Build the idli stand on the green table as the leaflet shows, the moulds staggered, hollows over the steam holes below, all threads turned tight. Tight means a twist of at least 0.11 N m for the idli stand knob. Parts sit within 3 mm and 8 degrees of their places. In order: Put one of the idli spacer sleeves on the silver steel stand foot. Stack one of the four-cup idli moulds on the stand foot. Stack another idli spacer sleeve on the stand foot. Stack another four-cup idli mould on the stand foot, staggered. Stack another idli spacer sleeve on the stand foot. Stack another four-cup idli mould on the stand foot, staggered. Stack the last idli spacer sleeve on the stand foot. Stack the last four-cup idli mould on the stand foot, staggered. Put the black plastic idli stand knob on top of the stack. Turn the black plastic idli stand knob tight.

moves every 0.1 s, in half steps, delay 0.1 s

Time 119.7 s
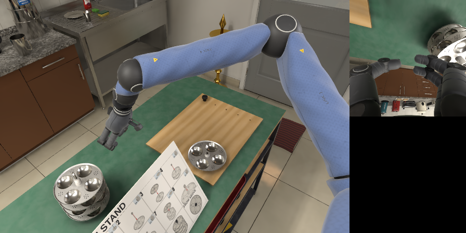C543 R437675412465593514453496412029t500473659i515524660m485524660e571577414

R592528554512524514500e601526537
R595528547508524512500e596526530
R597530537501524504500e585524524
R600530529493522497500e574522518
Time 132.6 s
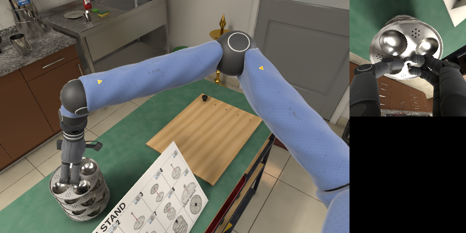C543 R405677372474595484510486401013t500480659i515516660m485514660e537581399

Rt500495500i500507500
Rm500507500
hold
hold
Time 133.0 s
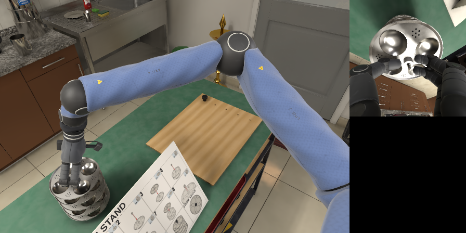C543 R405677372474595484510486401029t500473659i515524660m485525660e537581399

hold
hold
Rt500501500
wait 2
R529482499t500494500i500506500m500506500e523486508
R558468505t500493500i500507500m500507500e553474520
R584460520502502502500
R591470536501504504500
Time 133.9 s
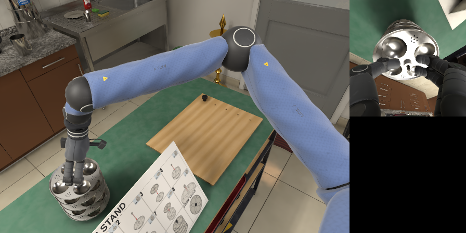C543 R411674372474595485510487401037t500470659i515529660m485529660e543578401

R586488561501506506500
R576508580502508509500e598516553
R569520586502508509500e598522551
R569518586504508511500e599526547
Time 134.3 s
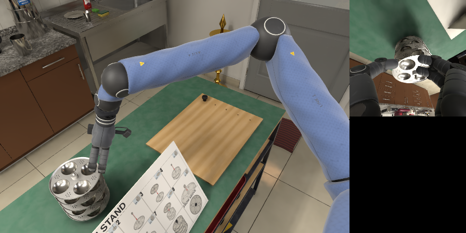C543 R429672385468594487506489401042t500467659i515531661m485531660e564578412

R569518584504510511500e601530546
R571518587504510511500e602532542
R571518587504510511500e601532536
R571518585504508511500
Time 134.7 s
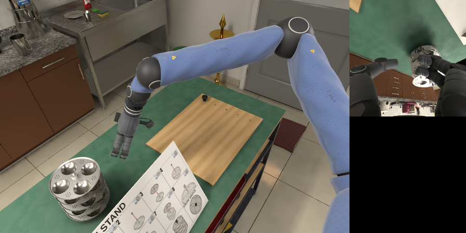C543 R443676404460591492500491400042t500467659i515531661m485531660e586583421

R569518584504508511500
R569518586504510511500
R569518586504510511500e596540518
R569518584504510511500e597538512
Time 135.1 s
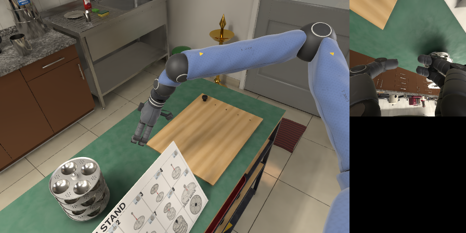C543 R458680422452588497494494400042t500467659i515531661m485531660e607591427

R569518584504510511500e596538508
R569520586504510511500
R569518586503508507500
R569520586502508498500e557526501
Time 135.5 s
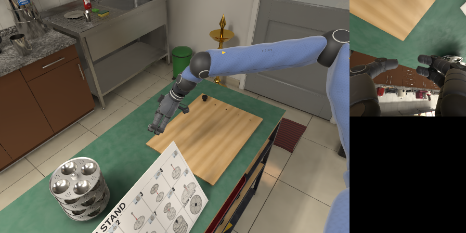C543 R472685441445584503488495401042t500467659i515531661m485531660e627598429

R567518586500510492500e535508497
R563516585498510487500
R565516586499510484500
R567516586499508482500
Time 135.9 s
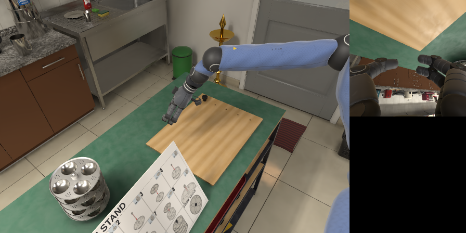C543 R487689460449586506482495402042t500467659i515531661m485531660e636601428

R567516586497508481500e488492500
R565518588497510483500e482490501
R563516585497510483500e477494502
R565516586499510482500e471498505
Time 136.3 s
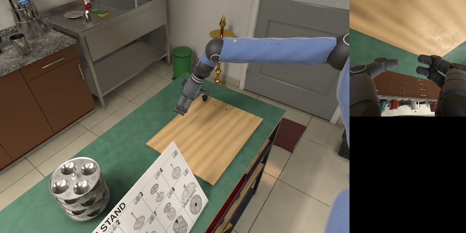C543 R502694479459591506475496403042t500467659i515531661m485531660e636600428

R567518588499510482500e464498505
R567518588499510482500e458498506
R565518586497510481500e450500507
R565518586499508484500e449516513
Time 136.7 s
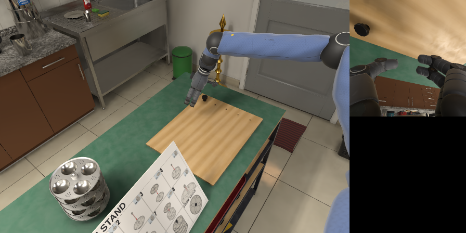C543 R516699498471595506469497405042t500467659i515531661m485531660e630599429

R563524585499508484500e446534516
R562532579499508485500
R547536562500506490500
R533534543
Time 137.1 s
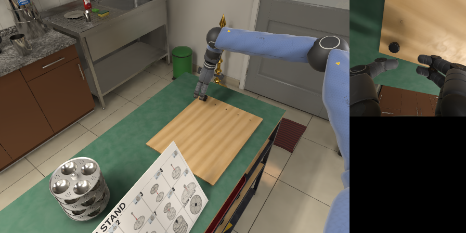C543 R530704516481598505463498407042t500467659i515531661m485531660e621603431

R518522522
hold
R500498498
hold
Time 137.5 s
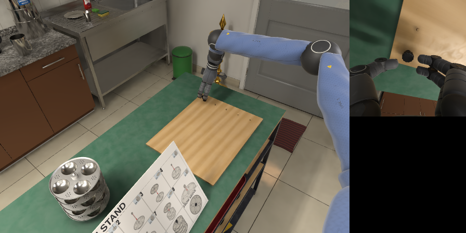C543 R535710523483598506462499407042t500467659i515531661m485531660e619607432

hold
hold
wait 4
R499494496
hold
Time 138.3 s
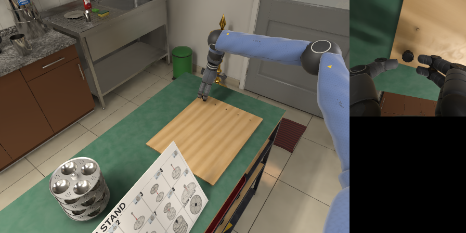C543 R535710523483598506462499407042t500467659i515531661m485531660e619607432

hold
hold
R502514498
R504530501
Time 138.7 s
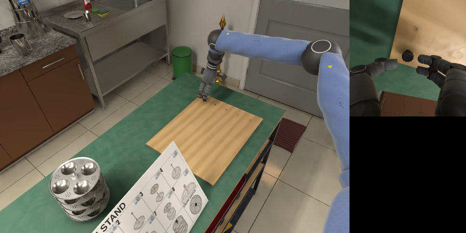C543 R535710523483598506462499407042t500467659i515531661m485531660e619607432

R504540501
R500534498
R499518496
hold
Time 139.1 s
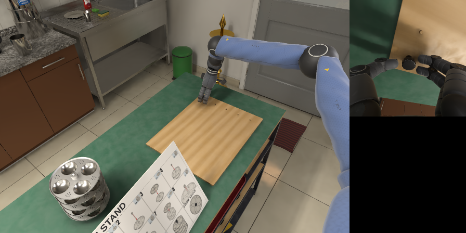C543 R535718523483598506462499407042t500467659i515531661m485531660e619611433

hold
hold
hold
Rt500506500i500495500m500496500
Rt500507500m500495500
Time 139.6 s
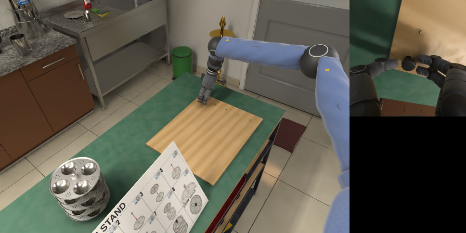C543 R535718523483598506462499407042t500467659i515531661m485531660e619611433

Ri500494500m500495500
Ri500494500m500495500
Rt500502500i500494500m500495500
Ri500494500m500495500
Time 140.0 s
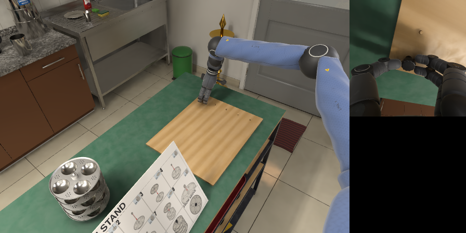C543 R535718523483598506462499407029t500474659i515524660m485525660e619611433

Rt500503499i500494499m500495500
Rt500500499i500499499m500495500
Rt500498499m500495500
Rt500502499i500497499m500499499
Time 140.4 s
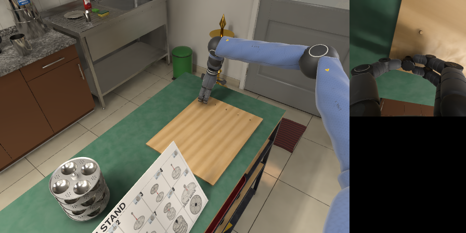C543 R535718523483598506462499407024t500474659i515521660m485520660e619611433

Rt500509496i500492497m500496497
Rt500512495i500490496m500494496
Rm500493497
Rt500510496i500490496m500492497
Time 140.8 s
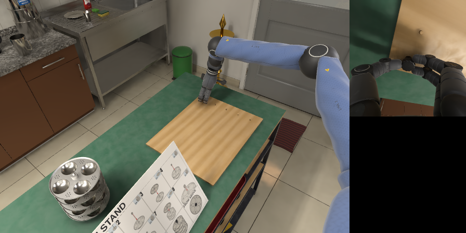C543 R535718523483598506462499407021t500477658i515519660m485520659e619611433

hold
hold
hold
R500476498
R499454496
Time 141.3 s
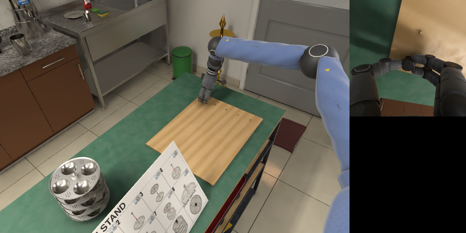C543 R535718523483598506462499407020t500477658i515519660m485519659e619611434

R490426486500496500500t500510495
R477412471500490500500m500492496e484456489
R457420447500476500500t500511495i500489495m500491496e480452488
R440440428500462498500t500512494
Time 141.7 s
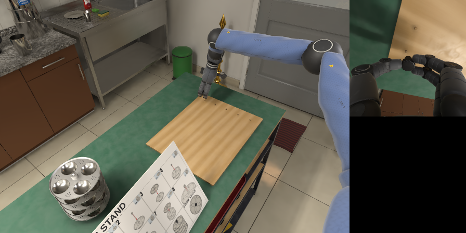C543 R533706521483598506465499406020t500477658i515519660m485519659e620604432

R430460418500456498500
R427468415500456500500t500513493i500488494m500490495
R429470413498456500500t500514493i500487494m500489495
R427470411498456500500e459472490
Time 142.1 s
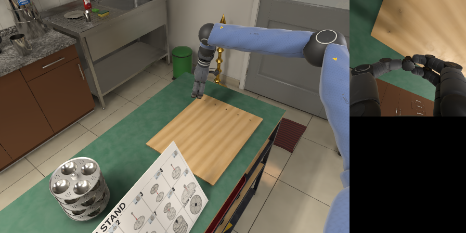C543 R520696505482598502494500400020t500477658i515519660m485519659e617596429

R425468410498456500500
R427468411498458500500
R427470413498456500500
R427470413500456500500
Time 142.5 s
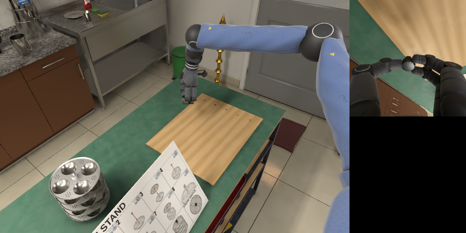C543 R504690487483598496525500403019t500477658i515519660m485519659e609589426

R425470412500456500500e442472483
R425470410498458500500e437470480
R427470413498458500500e435474479
R427470413498456500500e435478479
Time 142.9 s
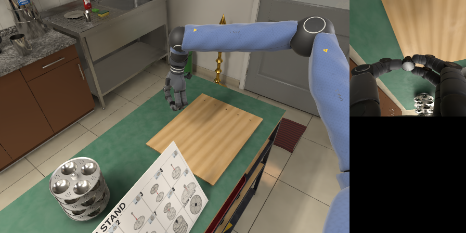C543 R489685469486599490554500416019t500477658i515519660m485519659e598582423

R427470413498456500500e429478476
R425470412500458500500e428474472
R425470412500458500500e425474467
R427470411500456500500e424474463
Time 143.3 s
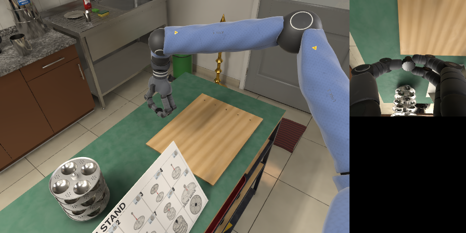C543 R474679451490598486578499437019t500477658i515519660m485519659e584576417

R427470413498456500500e420476460
R427470413498458500500e419476456
R425470412498458500500e416478451
R425472410500456500500e415478445
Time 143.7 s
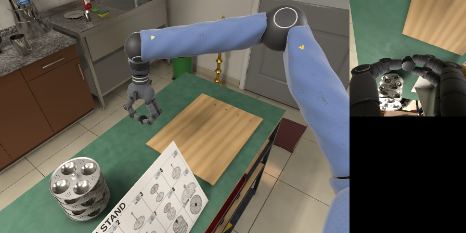C543 R458673433495598483593499464019t500477658i515519660m485519659e568569408

R425470410500456500500e416478441
R427470411500458500500e415478435
R427470411500458500500e414480429
R427472413500458500500e413484424
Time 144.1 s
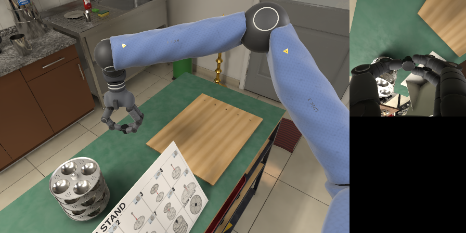C543 R443667415500598483600499496019t500477658i515519660m485519659e551563395

R425476410498460500500e413490422
R425478410498466500500e415496421
R425486410500478502500
R425492410
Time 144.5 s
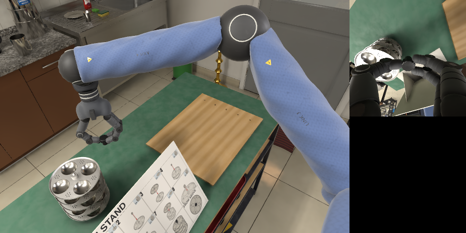C543 R427662396506598483597499524019t500477658i515519660m485519659e534559378

R427496411
R427498413
R439498425
R454498440
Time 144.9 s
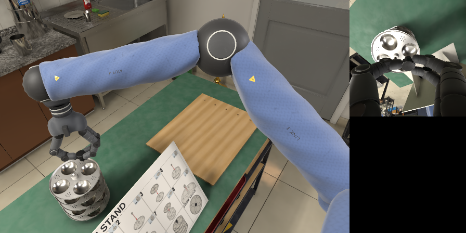C543 R412661378506598483596499528019t500477658i515519660m485519659e521561366

R476498467
R490498486
hold
hold
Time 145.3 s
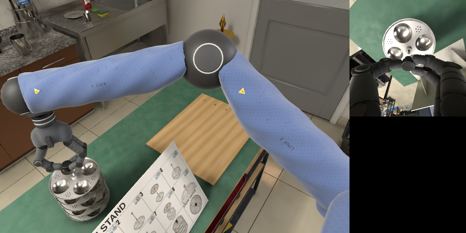C543 R405661370506598483596499528019t500477658i515519660m485519659e515563361

hold
hold
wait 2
R502498498
R504500499
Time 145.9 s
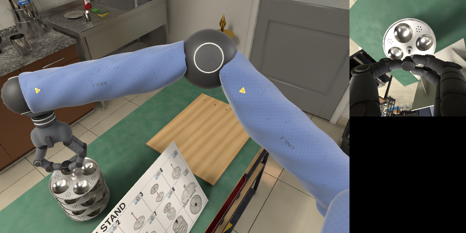C543 R405661370505598483596500528019t500477658i515519660m485519659e515563361

hold
hold
Rt500513494m500489494
hold
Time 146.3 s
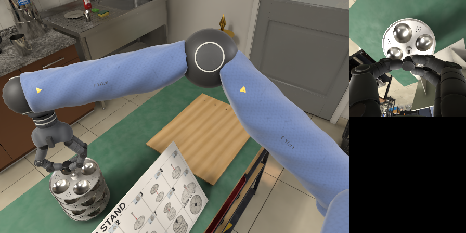C543 R405662370505598483596500528019t500477658i515519660m485519659e516563361

R502500498
R502510502
R501520506
R498526510
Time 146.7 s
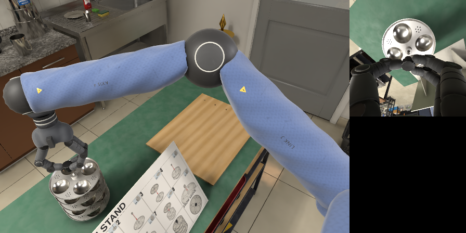C543 R405663371505598483596500528019t500477658i515519660m485519659e516564362

R499522508
R502516500
R503508496
R503504494
